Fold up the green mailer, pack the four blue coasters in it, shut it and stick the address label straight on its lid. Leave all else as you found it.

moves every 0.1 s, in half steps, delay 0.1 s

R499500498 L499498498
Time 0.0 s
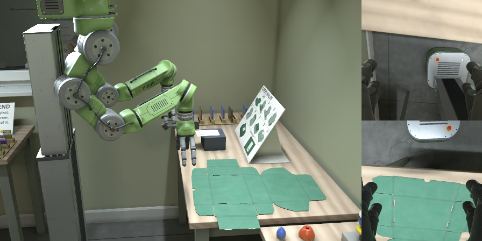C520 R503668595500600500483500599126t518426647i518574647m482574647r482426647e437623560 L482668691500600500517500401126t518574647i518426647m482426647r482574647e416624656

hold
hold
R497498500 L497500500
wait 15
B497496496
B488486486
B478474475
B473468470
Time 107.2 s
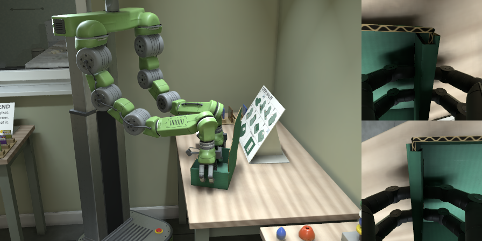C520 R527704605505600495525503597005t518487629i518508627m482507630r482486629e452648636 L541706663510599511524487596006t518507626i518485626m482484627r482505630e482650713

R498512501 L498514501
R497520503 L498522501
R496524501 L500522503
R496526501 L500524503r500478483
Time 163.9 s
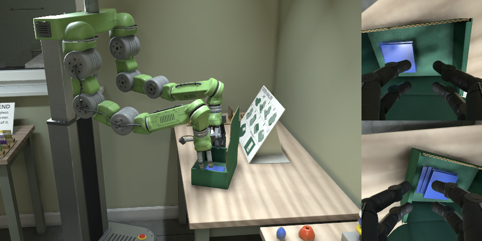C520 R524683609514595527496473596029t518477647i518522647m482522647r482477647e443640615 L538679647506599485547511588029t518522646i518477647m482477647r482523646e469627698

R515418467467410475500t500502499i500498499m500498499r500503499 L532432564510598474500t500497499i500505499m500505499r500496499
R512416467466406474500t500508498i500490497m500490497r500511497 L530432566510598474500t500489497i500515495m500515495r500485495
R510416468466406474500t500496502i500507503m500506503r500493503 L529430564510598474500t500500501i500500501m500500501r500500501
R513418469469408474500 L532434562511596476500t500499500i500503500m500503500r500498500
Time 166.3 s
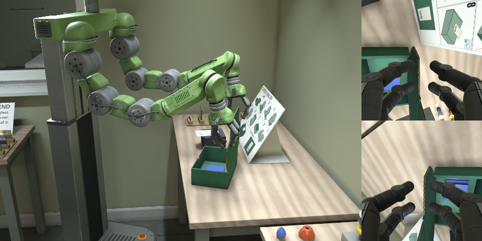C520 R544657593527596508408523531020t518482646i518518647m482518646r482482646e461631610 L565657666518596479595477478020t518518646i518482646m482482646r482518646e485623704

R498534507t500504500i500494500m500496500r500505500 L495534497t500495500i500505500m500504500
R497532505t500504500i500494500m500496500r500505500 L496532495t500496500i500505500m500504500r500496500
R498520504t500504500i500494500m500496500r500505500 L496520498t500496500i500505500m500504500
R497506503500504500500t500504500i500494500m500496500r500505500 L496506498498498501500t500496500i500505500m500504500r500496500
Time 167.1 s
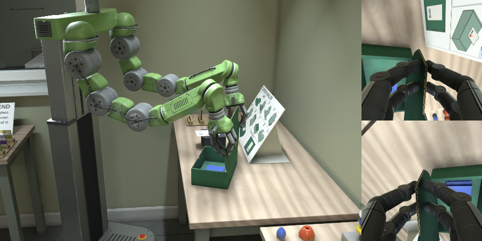C520 R542664595526596505416520551001t518490647i518507648m482510647r482493647e457635612 L563665665519596482598480499001t518509647i518492647m482489647r482509646e481627703

R478500520511564507500t500509496i500489495m500489495r500509495 L472500497494438512500t500499499r500496500
R481500521515566506500t500515493i500484492m500484491r500513492 L472502494492436512500t500495498i500503499m500504499r500499499
R483500524517568505500 L472502491487432513500t500489496i500510496m500510496r500494496
R485500525520568502500m500484492r500512494 L473502489484430513500t500485494i500516492m500516493r500489493
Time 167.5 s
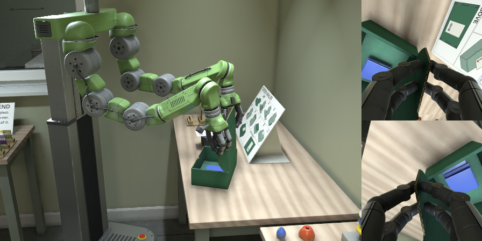C520 R538665598523597502442512580000t518489647i518503645m482510647r482495646e455635615 L558665665518597486592488536003t519513648i518494647m482488647r482506646e478626703

R485502525523568500500t500513495 L473502486480430511500t500485494i500515492m500517493r500486493
R486502527525570495500m500486493 L473502486476432509500i500515492m500515493
R489502527525570490500 L475502485474432506500m500514494
R490504529526566487500 L476504483471434503500
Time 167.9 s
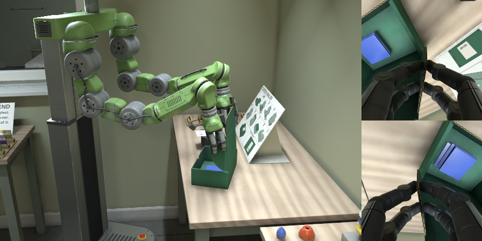C520 R535666603525597504492498600000t519490646i518504645m482508646r482494646e449636617 L552666662519596482560503580000t519510647i518496646m482492646r482506645e471627705

R487506526523554481500 L476506486470444498500
R482510522520542476500 L472510491471460490500
R475516517513522469500 L469516497474478480500
R471520515507506464500 L468522502476494473500
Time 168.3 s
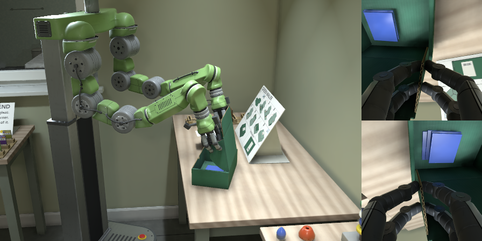C520 R533667607537593506524484596000t519491646i518505646m482508646r482494646e441640619 L549667660529592474531517594000t519509647i518495646m482492646r482506645e464632708

R470524511503498462500 L468524505478504469500
R472524510500494462500 L471526505479506468500
R473526509500492462500 L474528506480506470500
R476526509498492463500 L475528505483508470500t499489495r500487494
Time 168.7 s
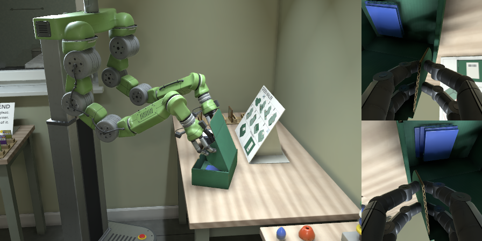C520 R527671609561579508520475595000t519492646i518506646m482508646r482493646e418654624 L543671661548578460534526590000t519509647i518495647m482492646r482506645e443645718

R478528508498492463500t500510495i500483491m500487494r500515493 L477530506483508470500
R479526506498492466500 L478528505485508471500
R485516504498496478500 L485520504489506480500i500518490
R495504504500498490500 L493508501
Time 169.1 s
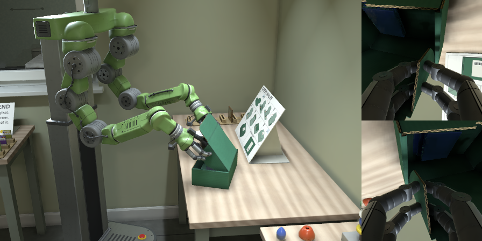C520 R523676610577563511509472596000t519492646i518506646m482508646r482493646e404659628 L539676662559563450543528586000t519508646i518494647m482492646r482506645e431650723

hold
hold
R500498503 L497498503506506498500t500492497i500514493m500510495r500490496
L492494506510510497500t500497499i500505498m500504499r500497499
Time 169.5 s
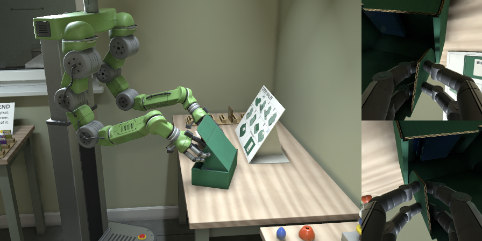C520 R523677610578562511509472596000t519492646i518506646m482508646r482493646e404659628 L538676663560561449544528585000t519508646i518494647m482491646r482506645e430650723

L481482508509510495500t500501500i500499500m500499500r500501500
Ri500482490m500486493r500513494 L468470508t500501500i500499500m500499500r500501500
L462460510t500502499i500499499m500498499r500501499
L467462516501502502500t500502499i500498499m500497499r500501499
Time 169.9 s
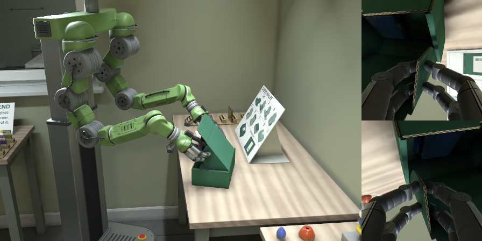C520 R523676611578562511509472596000t519492646i518506646m482508646r482494646e404659628 L534673664559563449549523584002t519510647i518492648m482490647r482509646e426649725

L504482546499498514500t500505500i500493499m500494500r500504499
L543500576494492531500t500503500i500494499m500497500r500504500
L570508583486484553500t500507500i500490500m500494500r500509501
Rm500482491r500508497 L574508572481478572500t500511500i500488500m500498497r500513501
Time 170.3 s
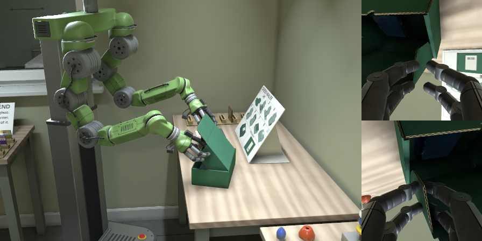C520 R523677611578561511508472596000t519492645i518506646m482511647r482497645e404659628 L536670674551569448543532585012t519514646i518487646m482469650r482512645e435646722

L559502550480474580500
Ri500480491r500510495 L540496527480472583500m500528494r500508501
L528492513478470584500m500541493
Rt500502499i500475489 L526492507475466584500m500549492
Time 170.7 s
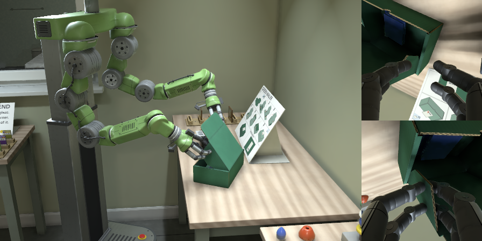C520 R525676612578561512508471595000t519500642i518514649m482516649r482503642e405659628 L545672679516581444506556583033t519525646i518476646m482439647r482524646e462633721

Rr500504497 L526498507477464586500m500555489
Ri500476488 L521504494475466584500m500526495e610448512
Rt500503499i500480491m500481491e500502500 L513506474478474574500m500497504e593476504
L506510457482480561500m500487507
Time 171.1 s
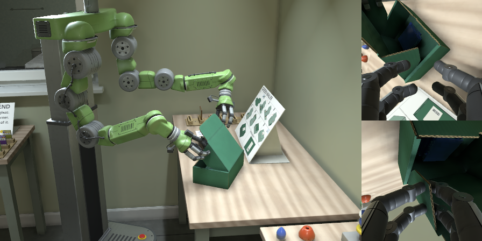C520 R524676611578561511508472596000t519499642i518511649m482513649r482500642e404659628 L549672678483571432455556570033t519525646i518475646m482488640r482525647e485623722

L499512439486484550500
L492512429490486539500t500498500i500502500m500499502r500497500
L489508439494492521500t500495500i500504500m500503501r500495500
L485504450i500500502r500495500
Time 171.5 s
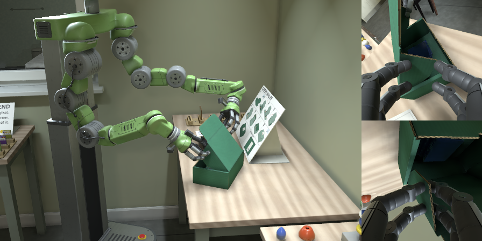C520 R523676610578561510509472596000t519498643i518511649m482511648r482498643e404659628 L549674667469556423431543559025t519524646i518483643m482478646r482524647e493620719

Rm500486493r500512495 L485504456t500495500i500497504m500505500r500495500
Ri500481490m500489494r500515494 L483506457t500495500i500494506m500505500r500495500
L488504463t500495500i500492507m500505500r500495500
Rt500505498i500479489m500487493r500518494 L492504468t500495500i500490508m500505500r500495500
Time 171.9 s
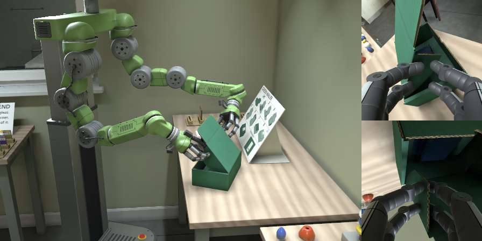C520 R523676609579561509510472596000t519496644i518510649m482506646r482490645e403659628 L547674660469555422431543558001t519518646i518501638m482483647r482518647e492621717

L496504473t500495500i500489510m500505500r500495500
L496504473t500497500m500504500r500495500
L496502473t500499499i500487510m500504500r500495500
L494502474i500488510m500505500r500494500
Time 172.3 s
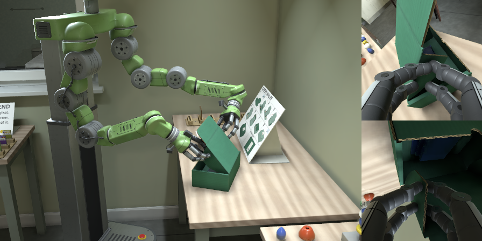C520 R523676609579560509511472596000t518495645i518508648m482503644r482486647e403659628 L548673658469555422431543558000t519517648i518508637m482489646r482512647e493620715

L494502477i500488510m500504500r500494500
Lt500497499m500504500r500494500
Lt500492497i500487508m500504498r500495497
Lt500489497i500489507m500506497r500492496
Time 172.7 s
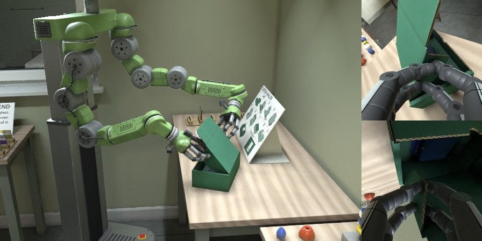C520 R523676609579560508511473596000t518494645i518508648m482502644r482485647e403659628 L548673657468555422431543558000t519521648i518512637m482493646r482507647e493620715

L493506485t500490497i500488507
Re509498498 L499508498503500497500t500494498i500482509m500500499r500500498e499512498
Re509496498 L506512513502502496500t500501498i500470510m500488500r500512500e504520505
Re507494497 L510514525501504494500t500506499i500466510m500480501r500520501e508522509
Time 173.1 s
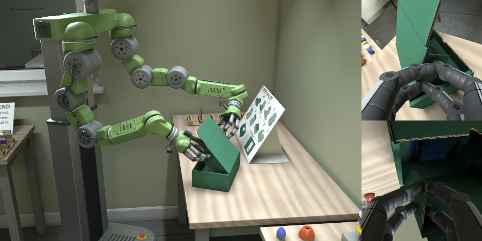C520 R523676609579560509511472596000t518494645i518508648m482503644r482486647e403659628 L548674658468555423432543559000t519520647i518509637m482493645r482507646e494622716

Re506494498 L511512530499504493500t500508500i500466509m500481501r500519501e509518511
Rm500488493r500520492e506494498 L509506524i500465507e506514508
Rm500486493r500518493e504494499 L506502513i500469504e504510505
Re504494499 L502496506502500499500i500472503e506506501
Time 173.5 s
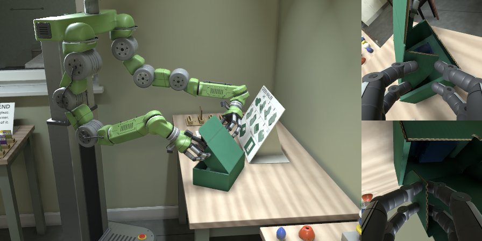C520 R523676610579561510509472596000t518495645i518508648m482506645r482489647e403658628 L551676664468555423434545560029t519526647i518481644m482474646r482526647e496624718

L503492503i500477502e506502501
Rm500485491r500517493e504500499 L503492503502500499500i500482502e506500501
L502494506e508496501
Re503498500 L500496503502502499500i500489502e506496501
